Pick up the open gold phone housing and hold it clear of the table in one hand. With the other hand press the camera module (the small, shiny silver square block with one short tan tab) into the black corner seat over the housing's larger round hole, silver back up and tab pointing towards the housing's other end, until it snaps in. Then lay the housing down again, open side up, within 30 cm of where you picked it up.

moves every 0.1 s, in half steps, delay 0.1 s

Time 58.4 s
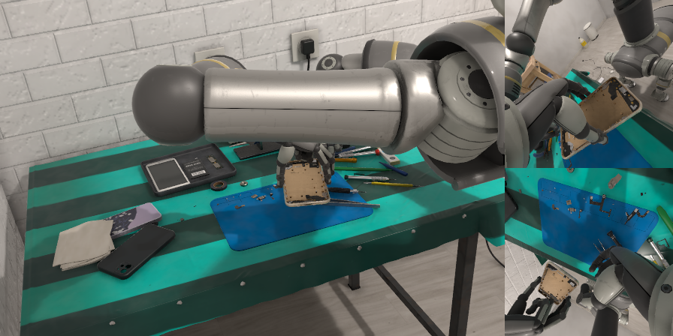C529 R517627490476502403498600503014t514521591i514558591m506536562r491534555l482533550e599591496 L508625464501600499400501496072t512504604i520419605m505418605r492464547l482465542e469556395

R494502470
R491500470
R492500471
R494500477500500500500
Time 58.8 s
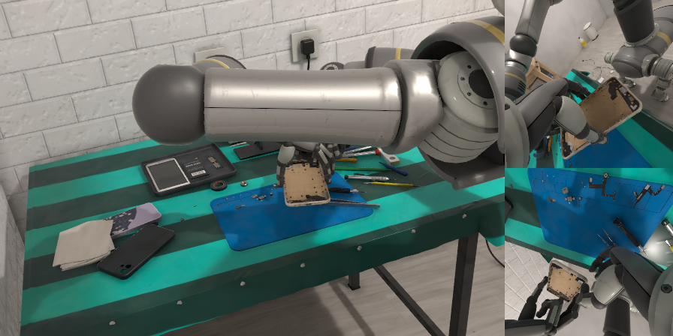C529 R515627483474500403500600500014t514521591i514558591m506536562r491534555l482533550e601593497 L508625464501600499400501496072t512504604i520419605m505418605r492464547l482465542e469556395

R496500483
R496500488
R497500492t500502500i500499500
Rt500505500i500495500
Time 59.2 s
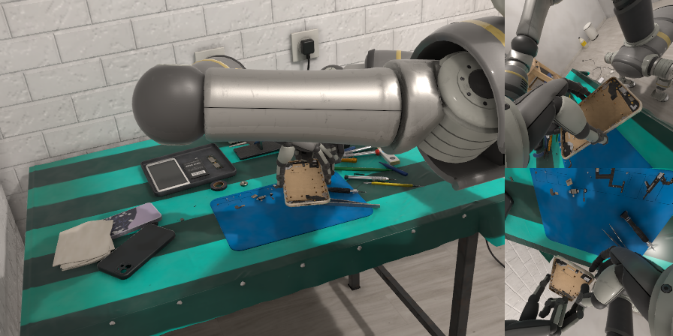C529 R514627481474500403500600500014t514521591i514558591m506536562r491534555l482533550e601593497 L508625464501600499400501496072t512504604i520419605m505418605r492464547l482465542e469556395

hold
Ri500495500
Ri500495500
Rt500501500
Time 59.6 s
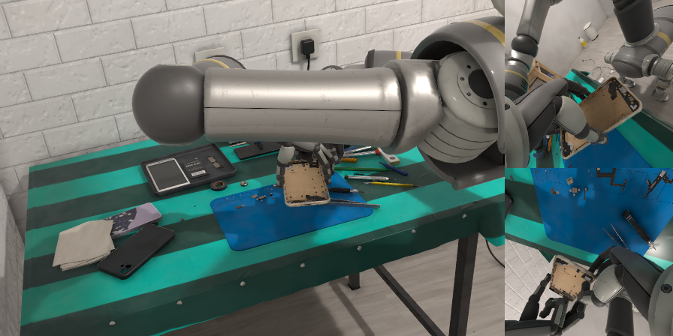C529 R514627480474500403500600500007t514525591i515553591m506536562r491534555l482533550e601593497 L508625464501600499400501496072t512504604i520419605m505418605r492464547l482465542e469556395

Rt500502500i500495500
Rt500503500i500495500
Rt500503500i500495500
Rt500504500i500495500
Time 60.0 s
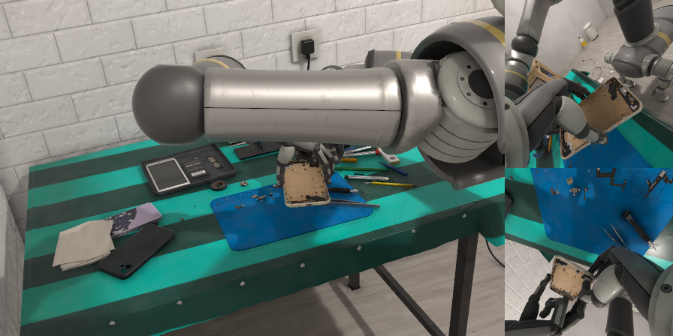C529 R514627480474500403500600500001t514528591i515547592m506536562r491534555l482533550e601593497 L508625464501600499400501496072t512504604i520419605m505418605r492464547l482465542e469556395

Rt500504500i500499500
Rt501503497i501496497
Rt501509494i502490493m500500498r500500498l500500498
Rt503515490i504484488m500500497
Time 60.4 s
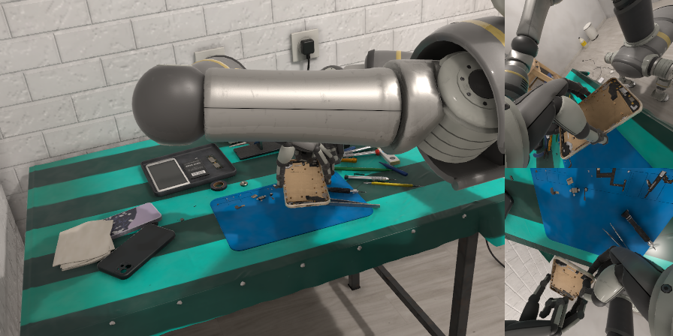C529 R514627480474500403500600500000t514529591i516546592m506536562r491534555l482533550e601593497 L508625464501600499400501496072t512504604i519419605m505418605r492464547l482465542e469556395

Rt502516490i503483488r500500498l501500498
Rt502517490m500500497r500500498l501501498
Ri503483488m500500497r500500498
Rr500500498l500500498
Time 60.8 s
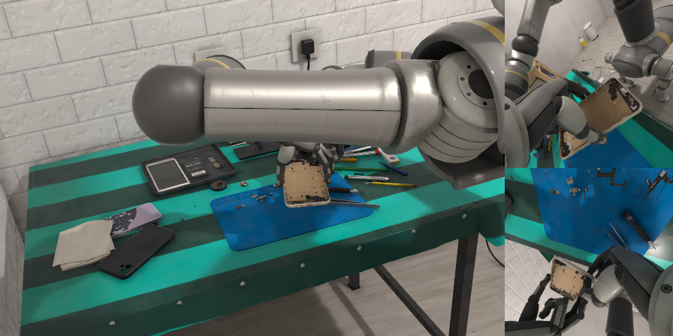C529 R514627480474500403500600500000t515530590i516545592m506536558r491534552l483533547e601593497 L508625464501600499400501496072t512504604i519419605m505418605r492464547l482465542e469556395

Rm500500497r500500498l500500498
Rr500500498
Rm500500497r500500498l500500498
Ri504483487r500501498l500501498
Rm500501498r500501498
